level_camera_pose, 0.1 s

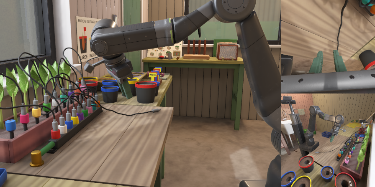R -48 208 932, 26 90 34, -46 -20 87, 24. Base. Camera 314, 0 22 98, 100 0 0
R488552483526590534454480587024 B500500500

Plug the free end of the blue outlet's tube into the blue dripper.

R493554491541579544441486580024
